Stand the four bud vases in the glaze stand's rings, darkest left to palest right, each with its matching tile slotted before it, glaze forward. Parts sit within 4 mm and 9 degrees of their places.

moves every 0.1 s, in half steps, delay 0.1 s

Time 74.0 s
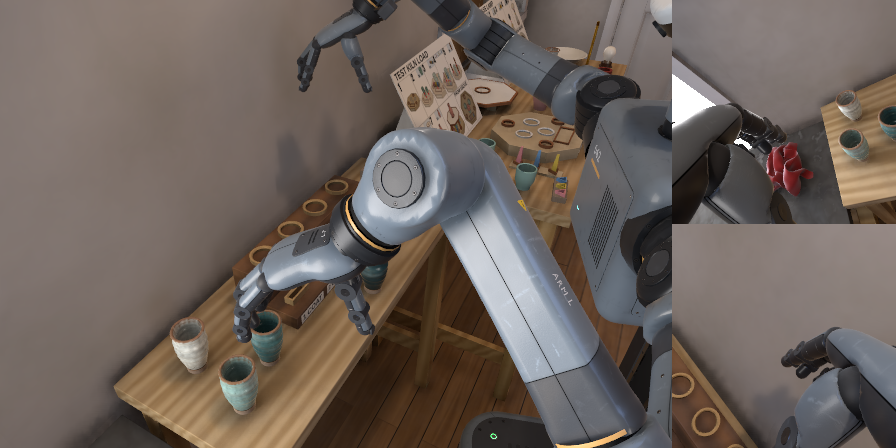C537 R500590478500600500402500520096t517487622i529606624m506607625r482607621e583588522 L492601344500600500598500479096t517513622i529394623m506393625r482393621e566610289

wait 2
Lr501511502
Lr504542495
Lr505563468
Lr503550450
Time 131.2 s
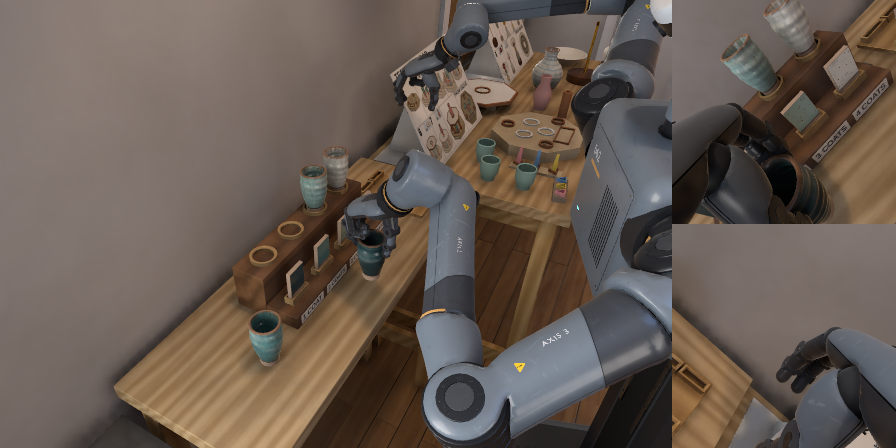C537 R549628541505599515414497550059t517509624i527585625m506585625r487541567e655564514 L514647438500600500572500430046t517487623i526426625m506424625r487460560e534627334

L431434496500494500500
L421448497500494500500r500499499
L413460496500494500500
L409470496500492500500
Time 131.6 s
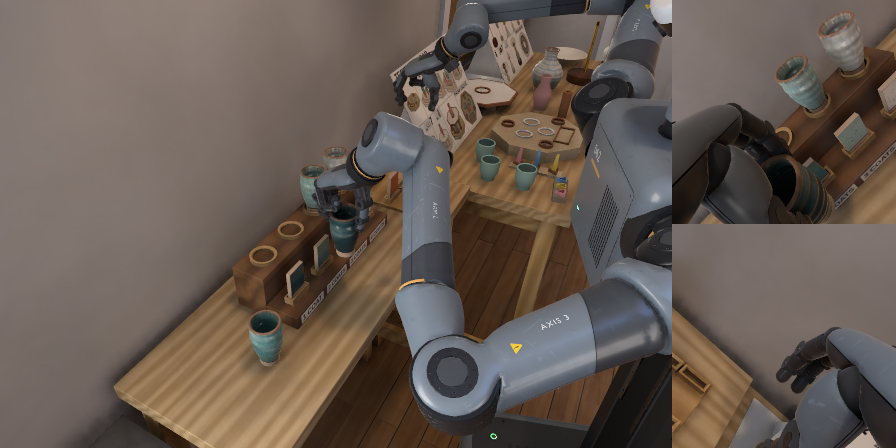C537 R549628541505599515414497550059t517509624i527585625m506585625r487541567e655564514 L498634437500600500575500434046t517487623i526426625m506424625r487459558e530620337

L407476496500492502500r500499499
L407482496500492502500
L409488496500492502500
L417500495502494502500
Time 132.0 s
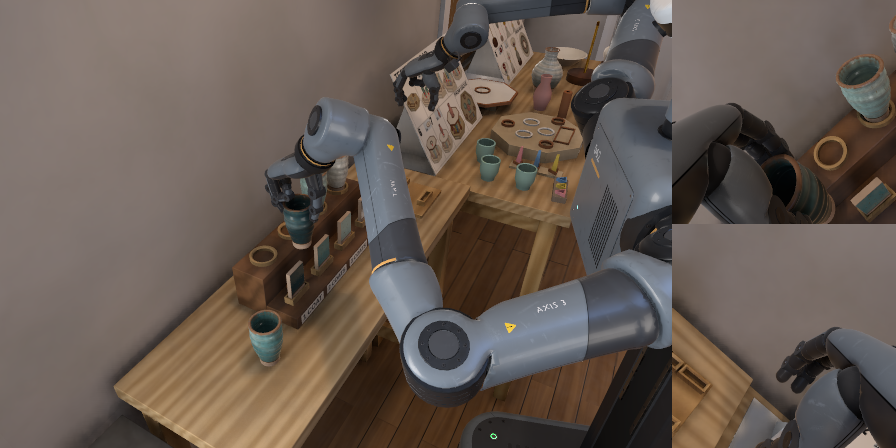C537 R549628541505599515414497550059t517509624i527585625m506585625r487541567e655564514 L478629436501600499579499438046t517487623i526426625m506424625r487458557e528614343

L429510496502494502500
L456518498500496502500
L480522498
L496516498
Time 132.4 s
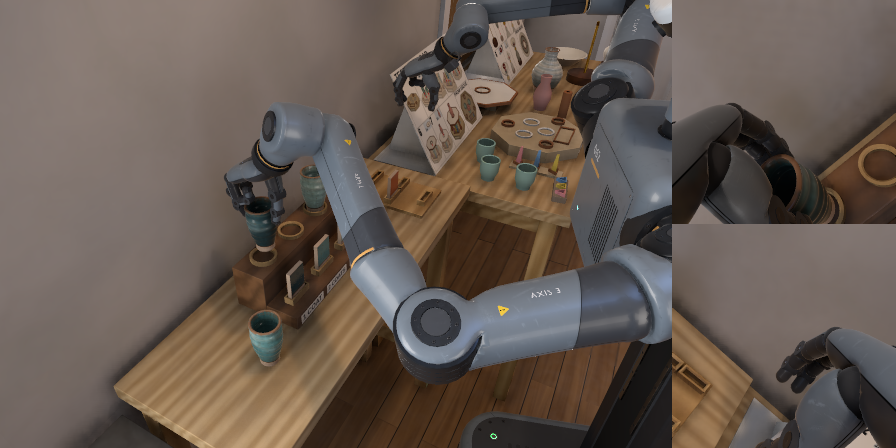C537 R549628541505599515414497550059t517509624i527585625m506585625r487541567e655564514 L465631436500600500581500441046t517487623i526426625m506424625r487458557e527613347

Le499496494
hold
L500498500
L500500500
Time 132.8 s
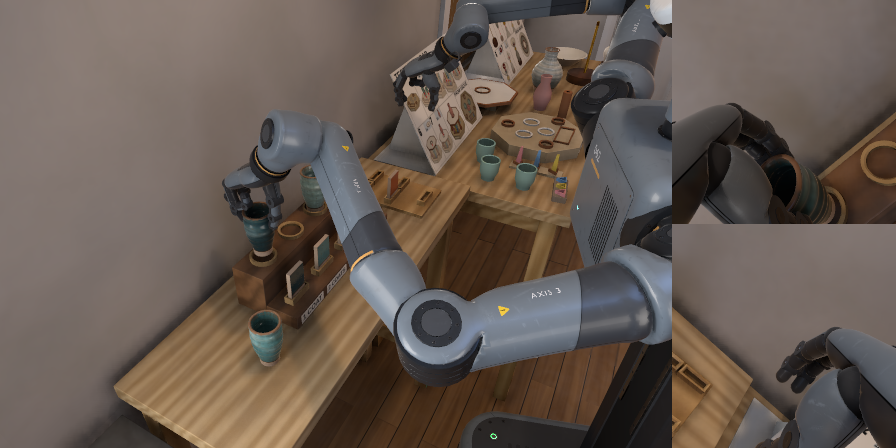C537 R549628541505599515414497550059t517509624i527585625m506585625r487541567e655564514 L464633436500600500581500441046t517487623i526426625m506424625r487458557e527614346

L500502502498498500500
L500506504496500502500
L500508504
L502508502
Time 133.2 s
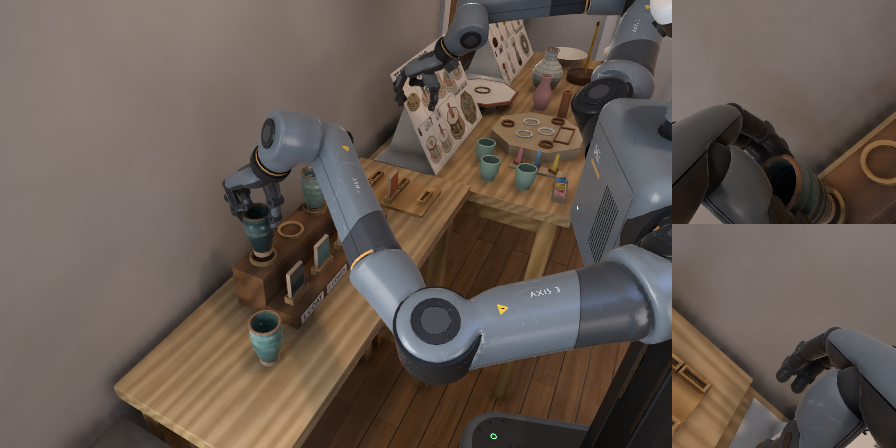C537 R549628541505599515414497550059t517509624i527585625m506585625r487541567e655564514 L464634436499600499581500441046t517487623i526426625m506424625r487458557e527614347

L502508500
L500508498
L500510500
L500508500
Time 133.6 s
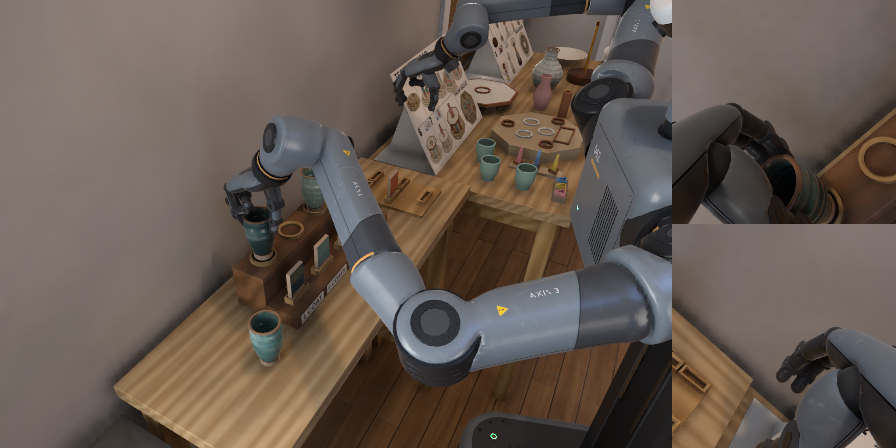C537 R549628541505599515414497550059t517509624i527585625m506585625r487541567e655564514 L464636436499600498581500441046t517487623i526426625m506424625r487458557e527615346

L500504500
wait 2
L502502500t500491499i500504499m500505499
Lt500501500i500501500m500501500
Li500499500m500499500
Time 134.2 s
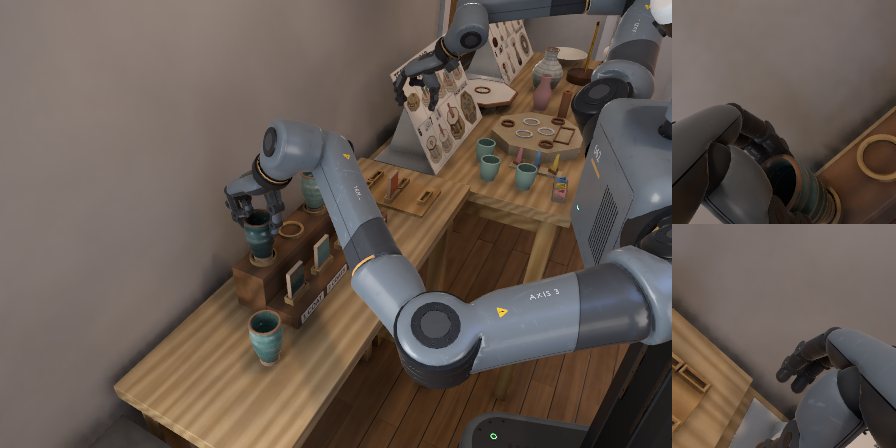C537 R549628541505599515414497550059t517509624i527585625m506585625r487541567e655564514 L464638436498600499581500441047t516488623i526425624m506424625r487458557e527615346

Lt500501500i500498500m500498500
L500498500t500501500i500498500m500498500
L500490500t500502500i500497500m500497500
L500474500t500507500i501490500m500490500r500501504
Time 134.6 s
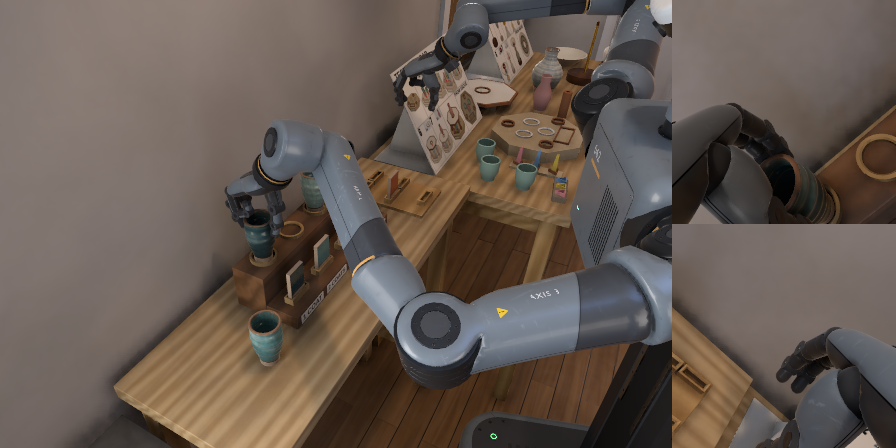C537 R549628541505599515414497550059t517509624i527585625m506585625r487541567e655564514 L464637436499600498581500441051t516490623i526423625m506422625r487458557e527615346

L498462496t500511500i501485500m500486500r500502506
L490464477500496500500t500514500i501484500m500484500r500502506
L482478455500494500500t501509500i501489500r500500505
L480504436500494500500t501503500r500500504
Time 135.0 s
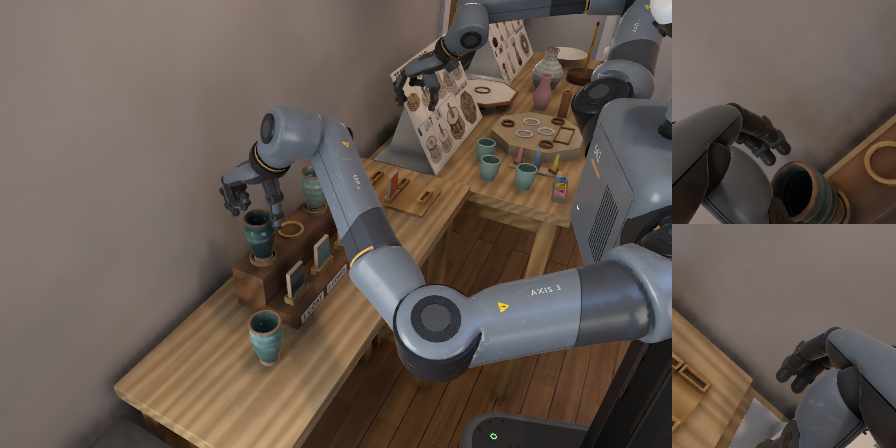C537 R549628542505599515414497550059t517509624i527585625m506585625r487541567e655564514 L463630433498600499582500443081t516503624i528406625m506405625r487460563e527612344

L483530421502492498500
L493544418502492498500
L503544419500492500500
L513544421500492500500e530518429
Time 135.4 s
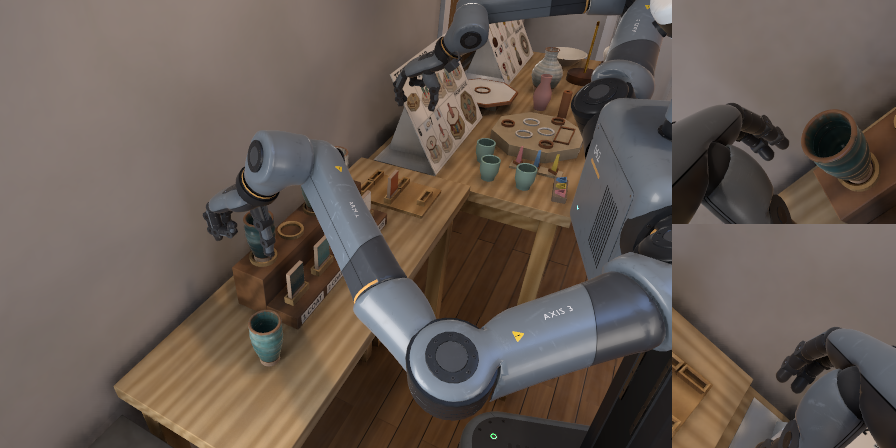C537 R549628541505599515414497550059t517509624i527585625m506585625r487541567e655564514 L460637417499600500585500447085t517504624i528403625m506403625r487460566e532618331

L519544424500492498500
L526540433500492498500
L529534443500494500500
L526526459500496500500
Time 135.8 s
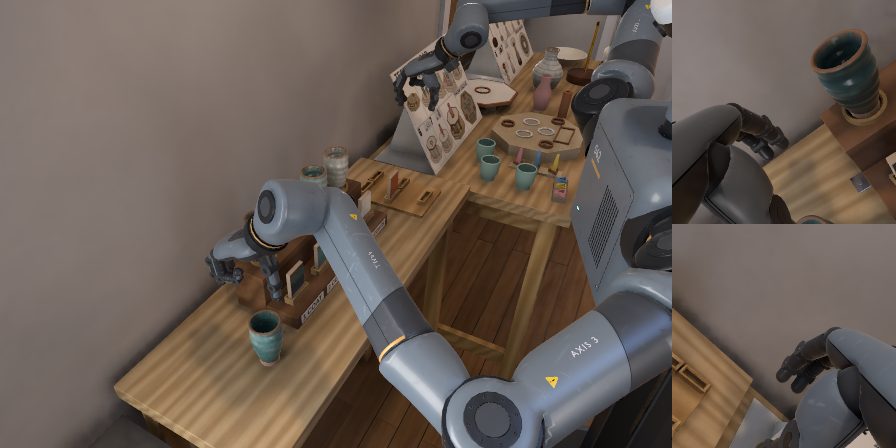C537 R549628541505599515414497550059t517509624i527585625m506585625r487541567e655564514 L465646401500600500588500453085t517504624i528403625m506403625r487460566e540622316

L520516474
L511508487500498498500
hold
R500500500
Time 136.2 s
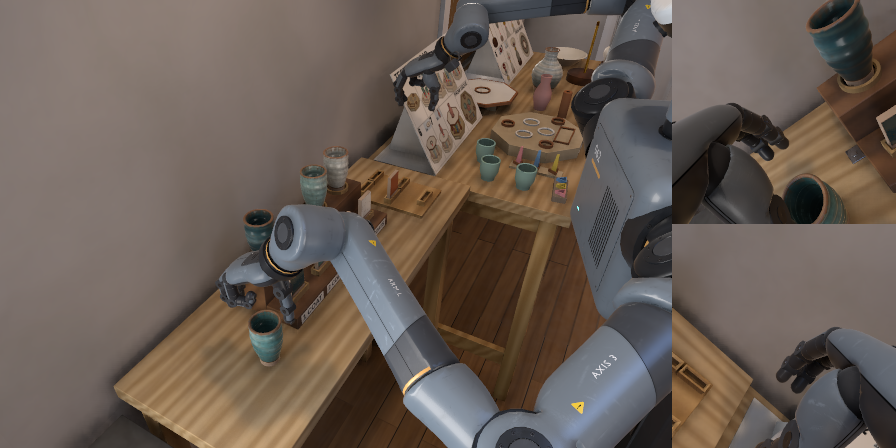C537 R549628541505599515414497550059t517509624i527585625m506585625r487541567e655564514 L469649396500600500589500454085t517504624i528403625m506403625r487460566e543622312

hold
L500504500t500497500i500503500m500502500
L502528500t500491500i499508500m500508500
L502552498t500488500i499512500m500511500
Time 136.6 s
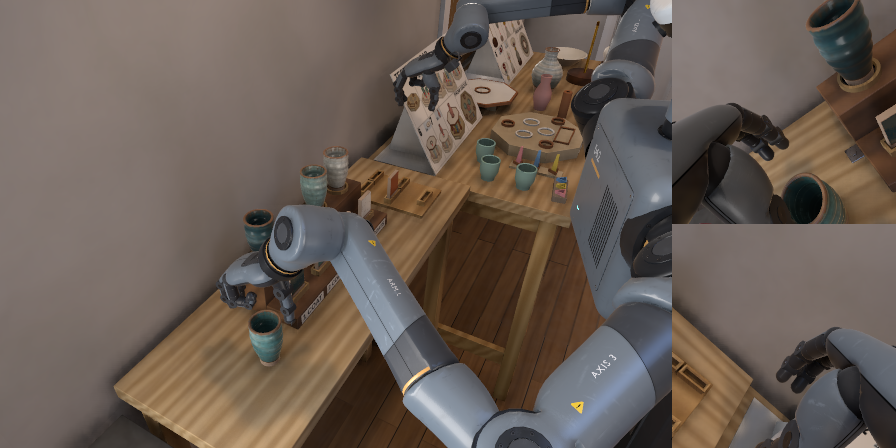C537 R549628541505599515414497550059t517509624i527585625m506585625r487541567e655564514 L468650396500600500589500454081t517502624i528405625m506404625r487460566e543623312

L500554500t500489500i499512500m500511500
L500542500t500489500i499511500m500512500
L500526500t500489500i499512500m500512500
L500512500t500503500i499512500m500513500
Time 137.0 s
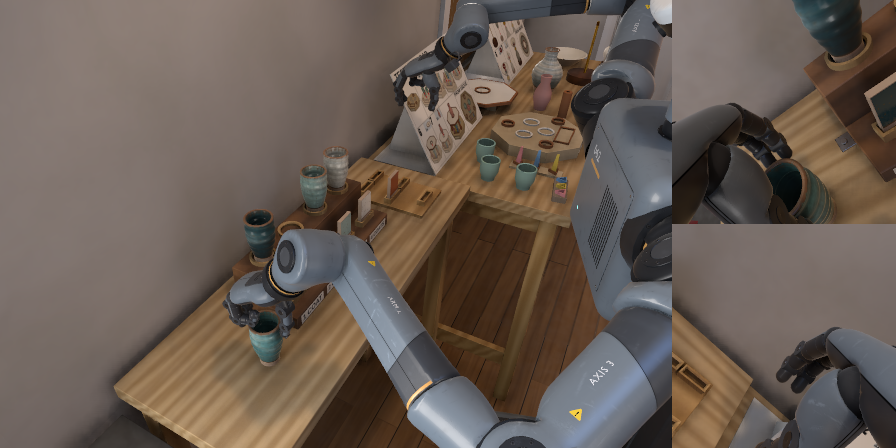C537 R549628541505599515414497550059t517509624i527585625m506585625r487541567e655564514 L469661396500600500589500454052t517488624i527420625m506419625r487460566e545627312

Lt500499500i500499500m500500499
Lt500489499i500498499m500499498r500499498
Lt501480498i500500499m500501498r500500497
Li500505499m500505499r500500497
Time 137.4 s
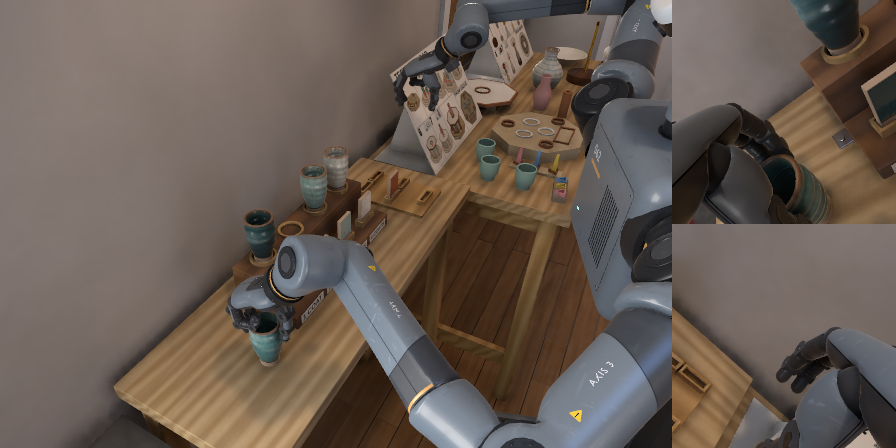C537 R549628541505599515414497550059t517509624i527585625m506585625r487541567e655564514 L469662396500600500589500454049t517488624i526423625m506422624r487460566e545627313

L500492500t501484498i499511499m500511499r500500497
L500482500i499512499m500512498r500500497
L504462504r500500497
L511442509500502500500t501483498i499509499m500510498r500500497
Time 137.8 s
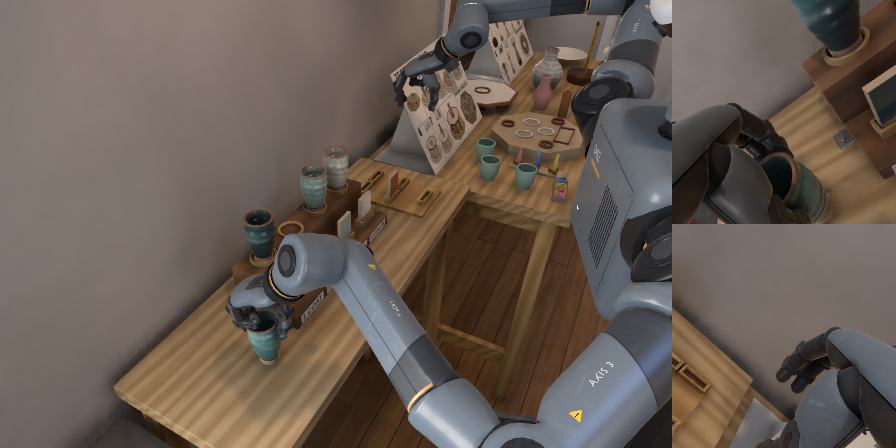C537 R549628541505599515414497550059t517509624i527585625m506585625r487541567e655564514 L469659396500600500589500454046t517486624i526424625m506422625r487460561e544626312

L528430526500504500500t502482497m500509498
L544428544500506500500r500499498
L550436560500508500500
L546440568500508500500e471480533
